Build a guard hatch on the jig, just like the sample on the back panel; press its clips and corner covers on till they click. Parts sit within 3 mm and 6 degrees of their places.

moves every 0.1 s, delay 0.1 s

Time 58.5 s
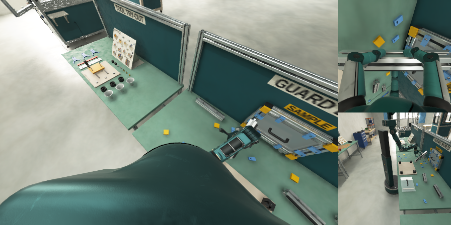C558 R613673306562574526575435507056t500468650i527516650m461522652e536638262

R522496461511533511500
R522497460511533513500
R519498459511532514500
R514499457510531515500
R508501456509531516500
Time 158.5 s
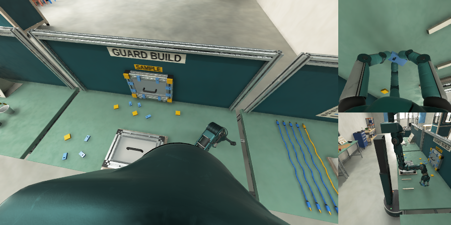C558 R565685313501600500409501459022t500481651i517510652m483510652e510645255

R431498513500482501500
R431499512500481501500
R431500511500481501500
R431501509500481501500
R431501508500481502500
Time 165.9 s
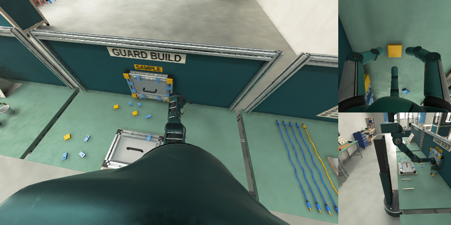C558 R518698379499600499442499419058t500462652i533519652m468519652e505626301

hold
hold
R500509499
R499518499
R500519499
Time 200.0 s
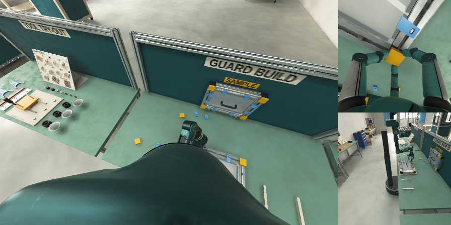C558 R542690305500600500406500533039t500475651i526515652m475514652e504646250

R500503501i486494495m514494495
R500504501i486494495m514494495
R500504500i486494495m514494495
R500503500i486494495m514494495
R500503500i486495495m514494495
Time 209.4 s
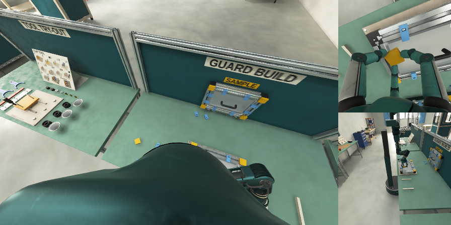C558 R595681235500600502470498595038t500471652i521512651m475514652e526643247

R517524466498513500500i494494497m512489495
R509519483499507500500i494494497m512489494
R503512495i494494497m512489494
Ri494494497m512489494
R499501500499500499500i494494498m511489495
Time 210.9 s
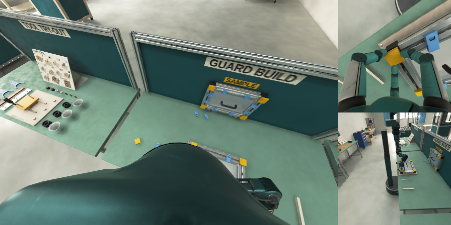C558 R600691226500600498482502598039t500471652i521512651m475514652e531641245

R500502500i495494498m511488495
R500502500i495494498m511488495
Rt500512495i494494497m511488494
Ri495494497m511488494
Rt500511496i495494497m511488494
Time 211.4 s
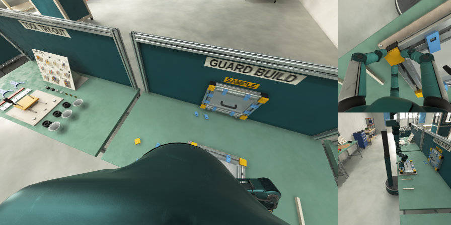C558 R600692226500600498483502598039t500471652i521512651m475515652e531641245

Rt500505499i497497499m506494498
R500501500t500500501i500500501m501500500
R500502500t500499500i501501500m499500500
Rt500499500i501501500m499501500
Rt500498499i502501499m498501499
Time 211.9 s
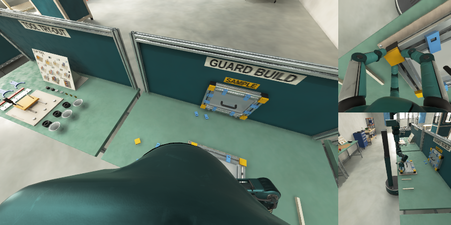C558 R600692226500600498483502598042t500469653i523513652m473515652e531641245

Rt500498500i502501500m498501500
R500497500t500494500i508504501m494503500
R500491500t500495500i508504501
R497489498m497502500
R492492493501500500500
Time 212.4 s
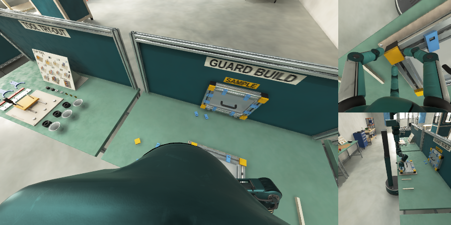C558 R599690226500600498482502598056t500463652i530518652m468519652e530642245

R486497488i502501500
R483500485501500500500
R485503488
R492505494
R498506499
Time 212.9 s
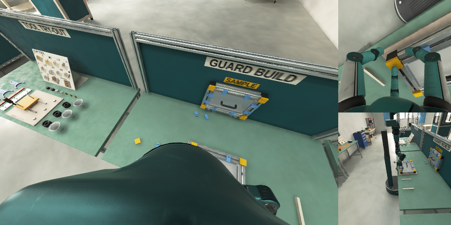C558 R593690221501600500482500598058t500463652i532519652m468519652e525643243

R500508500
Rm499500501
R499506499
Rm498501503
R499506499
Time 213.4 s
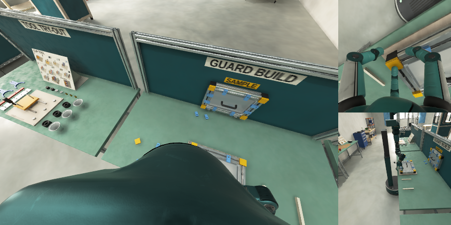C558 R593690221502600500482500598057t500463652i532519652m469518651e525643243

Rm497502503
R499503499t500504500i496498500m502499502
R499498499
R500494500t500504500i496498500m503498501
R501492502500499501500t500504500i496498500m505497499
R502490509500496501500t500504500i496498500m505497499
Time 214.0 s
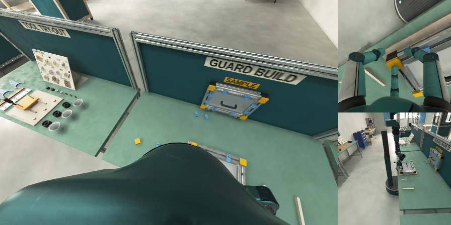C558 R593689221501600500482500598050t500467652i528516652m471517653e524643243

R505490520499492501500t500504500i496498500m505497500
R509492535499485501500t500504500i496498500
R513495552499478502500t500504500i496498500m504498500
R514497564499475502500t500504500i496498500m504497500
R512498568499473501500t500504500i496498500m504497500
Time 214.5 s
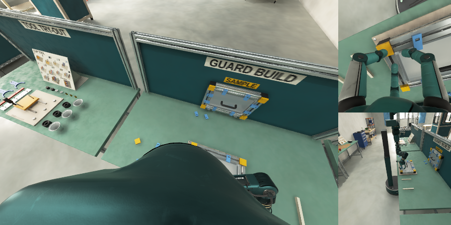C558 R597685239498600498457501590036t500474652i523513652m478513652e527643249

R508498569500473500500t500504500i496498500m504498500
R505498570500473500500t500504500i496498500m504497500
R500500570500473500500t500504500i496498500m504497500
R495502570501473499500t500504500i496498500m504497500
R490504569501474498500t500504500i496498500m505497500
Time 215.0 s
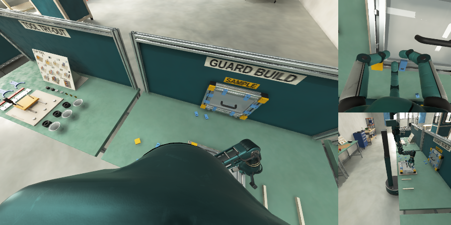C558 R600684276499600495419502558023t500480652i517510652m484509653e528641260

R485507568501474497500t500504500i496498500m505497500
R481510567501474497500t500504500i496498500m505497500
R479512566502474496500t500504500i496498500m504498500
R477513565502474495500t500504500i496497500
R474514563502475495500t500504500
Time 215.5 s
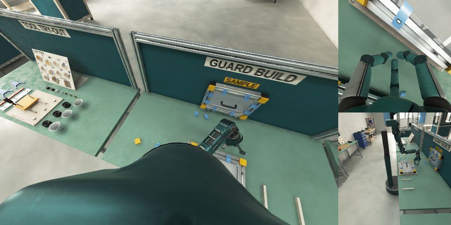C558 R591689312507600497401508514009t500486652i512507653m490506653e524640269

R471514562503475495500t500502499i496498498m505497498
R468513561504475495500t500501500i499499500m501500500
R466511560504475494500t500502499i496498498m504498498
R465509560505474493500t500506497i492495495m508496495
R466506560505473492500t500499500i499500500m500500499
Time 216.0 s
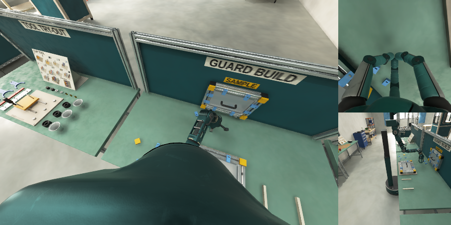C558 R574695345517598506407518468001t500490651i508504652m493504652e518638278

R468504559505473492500t500503499i496497498m505497497
R472503551505476493500t500501500i498499499m502499499
R479502538504481494500t500505498i493496496m507496496
R486502525504487496500t500501500i498499499m503499499
R492503514503493498500
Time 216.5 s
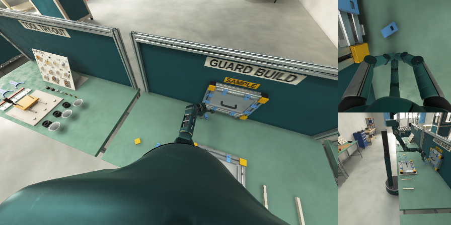C558 R559697372524595521431532435000t500491651i507504651m494504651e515635286

R496502506502496500500t500499501i502501501m498501501
R499501502
R500501500500500500500
hold
hold
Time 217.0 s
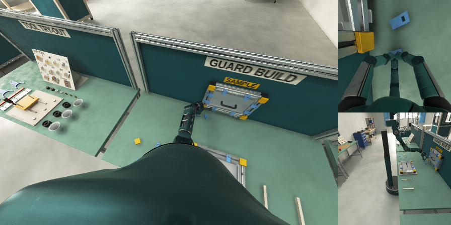C558 R558698375524594524435534432003t500490652i508505652m492505652e514634287

R501507503
R502514506
R502515505
R501511502
R500506498
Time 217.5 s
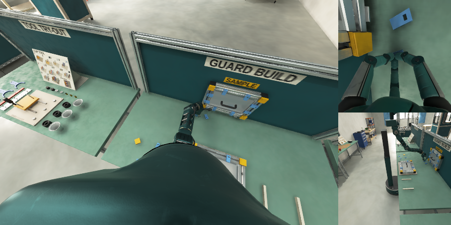C558 R558703376524594524435534432002t500490652i509505652m493504652e516632291

R498504494
R497504490m498501502
R496504487m497502502
R495504484
R495503482
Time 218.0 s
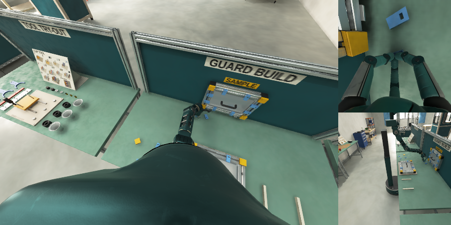C558 R557703373524594525435535433002t500490652i509505652m494504651e514635285

R496502487m496503503
R498499493m495503503
R499495498
R500491500
R500492500m499500500
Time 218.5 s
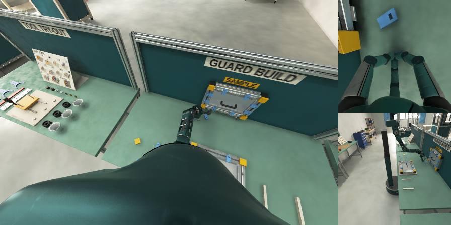C558 R556701369524594524435534433005t500490652i509505652m490506654e513638281

Rm502499499
hold
Rm502499499
R500499500t500497500i502501500m498501499
R499497501t500491500i507504500m493504499
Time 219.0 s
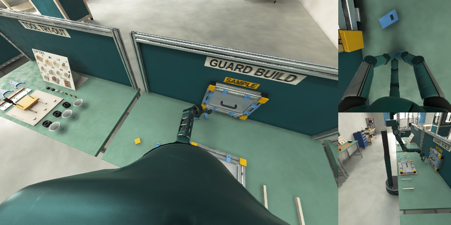C558 R556700369524594524435534433004t500490652i509505652m491505653e513638281

R496495501498500501500t500486500i512507500m488507500
R488499503494500504500t500486500i513507500m487507500
R482503505489501508500
R488503500484505513500
R498500494483509515500
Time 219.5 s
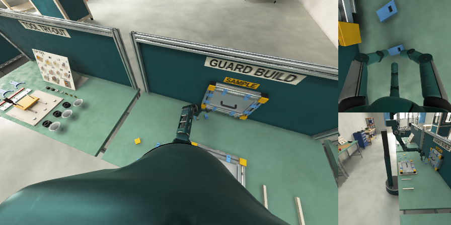C558 R551699370518597516432524431035t500474652i522513652m478513652e513636286

R511495493489508513500
R518492496497505508500
R517495499500502504500
R510499501
R504500501501500500500
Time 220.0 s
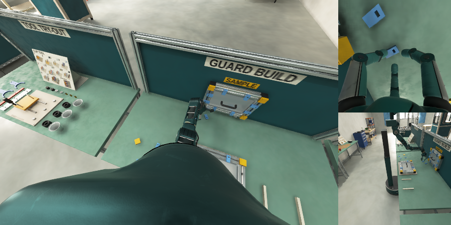C558 R556698368500600499423500436038t500473652i523514652m476514652e520627296

R501500501
R500501501500500500500
hold
hold
R499508499
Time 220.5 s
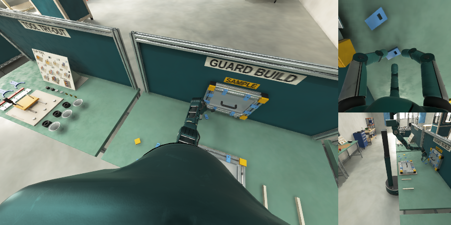C558 R556698368500600500423500436038t500473652i523514652m476514652e521627295

R498517499
R499518499
R500513500
R500507500
R500503500
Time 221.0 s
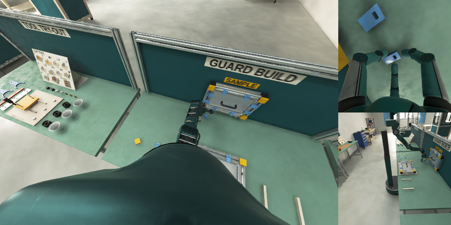C558 R556705367500600500423500436038t500473652i523514652m476514652e521626297

hold
hold
Rt500502500i498499500m502499500
Rt500508500i493496500m506496500
Rt500511500i491495500m509495500
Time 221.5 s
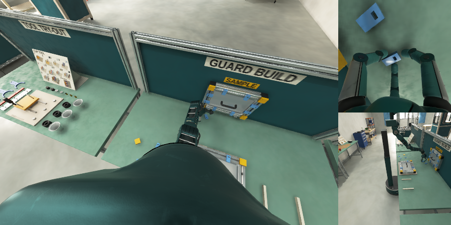C558 R556705367500600500423500436036t500474652i523513652m477513652e521626298

Rt500502499i497498499m503499499
Rt500505498i493496497m507496497
Rt500509496i489494494m512493494
R500499500500501500500t500511496i488493494m513492494
R501496499500503501500t500506497i494496497m508495496
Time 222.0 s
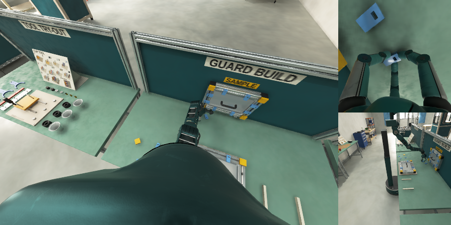C558 R556705367500600500423500437022t500481652i516509651m483510651e521626297

R503493497500506502500
R509490491501518505500
R515489485502530509500
R521490482502538510500
R523491480502542510500
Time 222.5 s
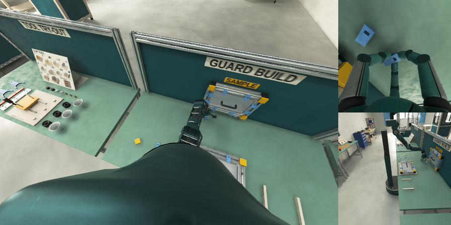C558 R562701362490599505404491472022t500480651i516509651m483510651e525626296

R524493479503545509500t500507497i493496497m509494496
R525496478503546508500t500508497i492495496m510493495
R525498476503545507500t500509496i490494495m511492494
R524499474502545506500m511492494
R522500473502545506500t500509496i491494495m511492494
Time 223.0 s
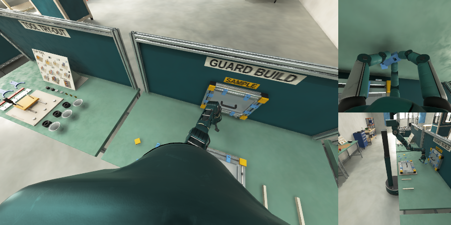C558 R575698350486596523417476551021t500481651i515509651m483510651e533626291

R522501473503545507500i491494495m511492494
R521500473503545507500i491494495m511492494
R521498474502545507500m511492494
R520497474502545507500m511492494
R521496474502545506500m511492494
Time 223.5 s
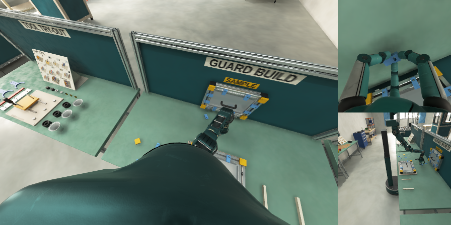C558 R587698336499594535486466593021t500481651i515509651m483510651e540626285

R521496473502545506500m511491494
R521495473503545506500m511491494
R521496473503545505500i491494496m511491494
R522497473503546505500i491494496m511491494
R521497473503545505500i491494496m511491494
